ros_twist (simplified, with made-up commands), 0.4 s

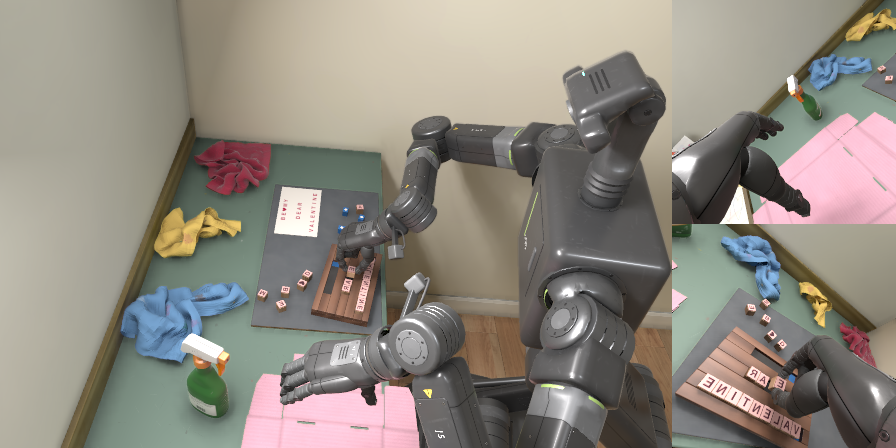R 410 -69 68, 1 0 -100, 100 1 1, 5, tips 15 32 124, 16 59 125, 7 45 63, -10 43 56, -22 42 51. L 377 349 276, 0 0 -100, -100 0 0, 96, tips 15 12 123, 21 -106 124, 4 -106 125, -13 -107 122, -28 -104 102. Base. Camera 337 762 1014, 10 -71 -70, -97 -22 8

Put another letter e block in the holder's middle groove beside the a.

right_twist: {linear: {x: 0.003, y: 0.000, z: -0.011}, angular: {x: 0.00, y: 0.02, z: -0.05}}
right_gripper: {position: 0.000}
right_thumb: {thumb_x: 0.002, thumb_y: 0.001, thumb_z: -0.002}
right_index: {index_x: 0.000, index_y: 0.000, index_z: 0.000}
right_middle: {middle_x: 0.000, middle_y: 0.000, middle_z: 0.000}
right_ring: {ring_x: 0.000, ring_y: 0.000, ring_z: 0.000}
right_little: {little_x: 0.000, little_y: 0.000, little_z: 0.000}
left_twist: {linear: {x: 0.000, y: 0.000, z: 0.000}, angular: {x: 0.00, y: 0.00, z: 0.00}}
left_gripper: {position: 0.096}
left_thumb: {thumb_x: 0.000, thumb_y: 0.000, thumb_z: 0.000}
left_index: {index_x: 0.000, index_y: 0.000, index_z: 0.000}
left_middle: {middle_x: 0.000, middle_y: 0.000, middle_z: 0.000}
left_ring: {ring_x: 0.000, ring_y: 0.000, ring_z: 0.000}
left_little: {little_x: 0.000, little_y: 0.000, little_z: 0.000}
cmd_vel: {linear: {x: 0.000, y: 0.000}, angular: {z: 0.000}}
